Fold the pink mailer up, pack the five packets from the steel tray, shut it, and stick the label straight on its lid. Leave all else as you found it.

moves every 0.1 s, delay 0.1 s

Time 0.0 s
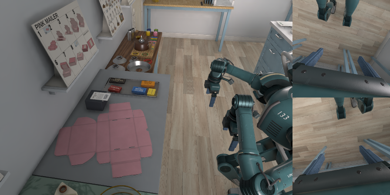C538 R593681475500600500489500401110e624660536 L593678398500600500489500401110e589656332

hold
R500498500 L500498500
R500494500e500494500 L500494500e500494500
R500487500e500487500 L500488500e500487500
R500482500e500481500 L500482500e500481500
R500478500e500477500 L500477500e500478500
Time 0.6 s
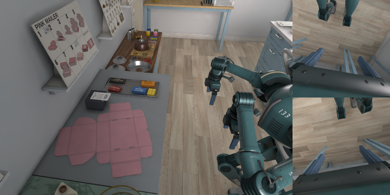C538 R593677475500600500489500401110e624657536 L592674398500600500489500401110e589653332

R500475500e499477499 L500475500e499477501
R500475500e499478499 L500475500e499477501
R500477500e500478500 L500477500e500477500
R500478500e500478500 L500477500e500477500
R500478500e500478500 L500478500e500478500
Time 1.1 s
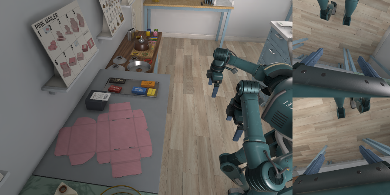C538 R593664475500600500489500401110e623644535 L592660398500600500489500401110e589641332

R500479500e500479500 L500479500e500479500
R500480500e500479500 L500481500e500480500
R500479500e500479500 L500480500e500479500
R500478500e500478500 L500478500e500478500
R500478500e500477500 L500477500e500477500
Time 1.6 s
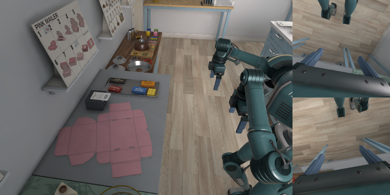C538 R593652475500600500489500401110e623632535 L592648398500600500489500401110e589629332

R500479500e500478500 L500478500e500478500
R500480500e500479500 L500480500e500479500
R500484500e501480501 L500484500e500481499
R500490500e501487501 L500490500e500489500
R500496500 Le500496500
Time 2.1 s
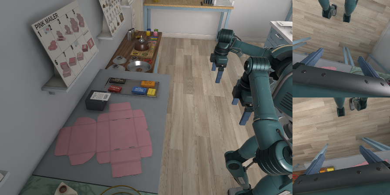C538 R593641475500600500489500401110e624620536 L592637398500600500489500401110e589617332

hold
L500499500
hold
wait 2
B505499501
B515498501
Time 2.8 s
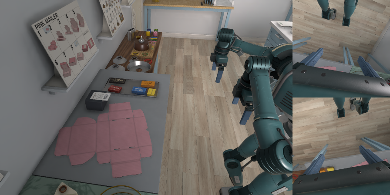C538 R593641475500600500489500401110e624619536 L593637398500600500489500401110e589616332

B526496502
B535494504
B543493505
B550492505
B557491505
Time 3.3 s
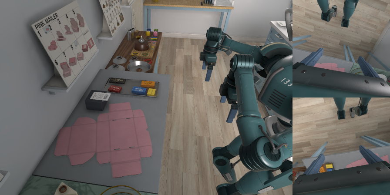C538 R577641478499600500490500400110e607619539 L578637401500600500490500400110e575616335

B561490506
B564490507
B565490507
B564490506
B562490506
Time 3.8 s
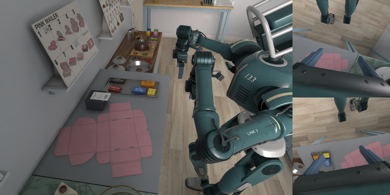C538 R542641485500600500492500400110e571619546 L545637408500600500493500400110e544616341

B558491506
B552492505
B546493505
B538494504
B529495503
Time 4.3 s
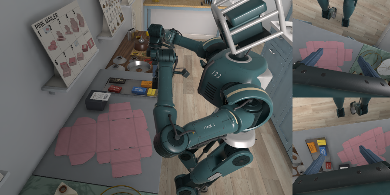C538 R510641490500600500495500400110e538619552 L515637413500600500495500400110e515616346

B519497502
B509499501
hold
hold
hold
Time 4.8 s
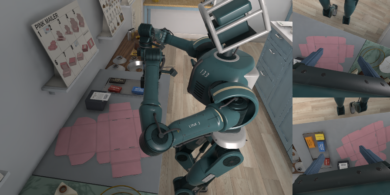C538 R501641491500600500495500400110e528619553 L506637414500600500495500400110e507616348

hold
hold
hold
L501501502501500499500
L502502504502499499500
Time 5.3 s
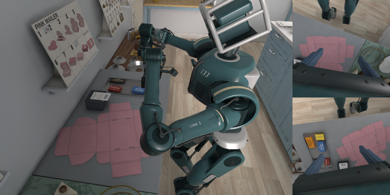C538 R501641491500600500495500400110e528619553 L506637414500600500495500400110e507616348

L504503507503499498500e500500500
L505504509504499497500e501497499
L506505511505498496500e501500498
L508506514507497495500e501502498
L510506517508497493500e501502497
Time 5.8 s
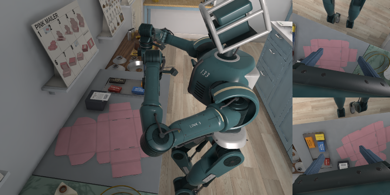C538 R501641491500600500495500400110e528619554 L509639419506600508499508400110e507616347

L511506518508497492500e501501497
L512506520509495492500e501501498
L513505522510494490500e502499496
L514504524511493489500e502501495
L515502525512492488500e502503496
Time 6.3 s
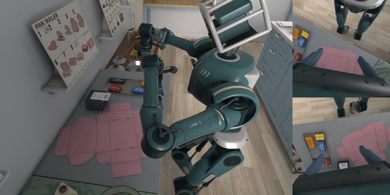C538 R501641491500600500495500400110e528619554 L515643431520594526510524404110e507616346

L515501527513491486500e502503497
L514499528513490485500e502503496
L513497528513488484500e502502497
Re500498501 L511495528513486483500e503501495
L508493528513485481500e502502495
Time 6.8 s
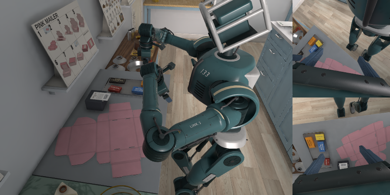C538 R501641491500600500495500400110e528619554 L523642446536577553538540416110e508617345

Re500499501 L504490528513484480500e503502495
Re499499500 L499489527513482479500e503502495
L494488525513480479500e503503493
L487488523513478478500e503503493
L481489520512477477500e503502494
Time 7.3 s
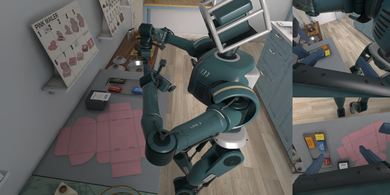C538 R501641491500600500495500400110e529618554 L523636461537545581577534446110e509618343

L475491516512476476500e503501494
L468494512511474476500
L462498506510473477500
L457501501510471476500
L451504495511469474500
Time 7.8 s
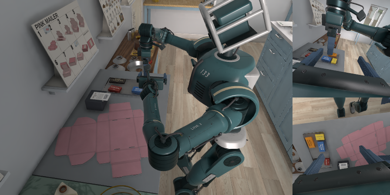C538 R501641491500600500495500400110e529618554 L506633468505515599600498495110e511619340

L445506490512468469500
L438508486515466461500
L431511482519463452500
L431516479524462446500
L439521478527463446500e493516513
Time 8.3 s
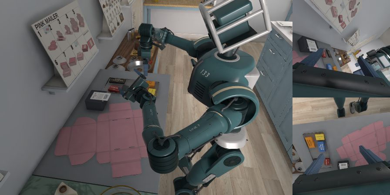C538 R501641491500600500495500400110e529618554 L472638460449506586556427539110e511623340

L449525478529465447500e493513513
L459525480530467449500e494515513
L468525484532469452500e494515515
L477522489533470454500e494514517
L485518495533472456500e495514516
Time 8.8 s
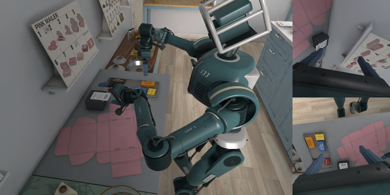C538 R501641491500600500495500400110e529618554 L448652450423535553452413488110e508631347

L492517499532473457500e496513515
L497516501531473457500e497513514
L502516500528473458500e498512512
L507519496524473459500e499511510
L511523486518472460500e501511506
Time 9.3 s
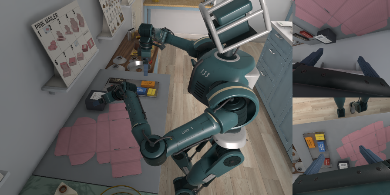C538 R501641491500600500495500400110e529618554 L446662449440566546436494424110e506639355

L515528473509473462500e504511499
L517529462500476468500
L517527457493480475500
L517523457490484480500
L517519458489487483500
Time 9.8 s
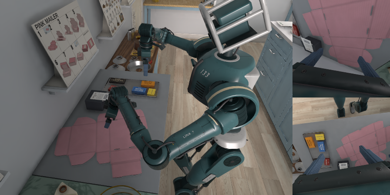C538 R501641491500600500495500400110e529618554 L455676431471591529485525404110e508643354

L516515461490489486500e505503492
L515512465490490488500
L515509470491492489500
L513506474492493491500
L511504478494494493500
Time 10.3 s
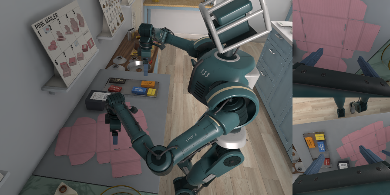C538 R501641491500600500495500400110e529618554 L464683412491599508509509401110e511644349

L509503484495496494500
L507502488496497495500
L504501492497498497500
L502501496
hold
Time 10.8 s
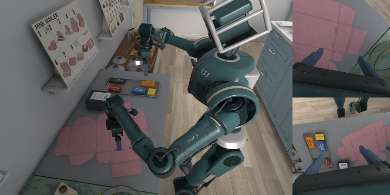C538 R501641491500600500495500400110e529618554 L467685404500600500516500401110e512643346

hold
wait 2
R501501498499500499500
R503503494497501498500
R504504489495503496500
R506506485492504493500
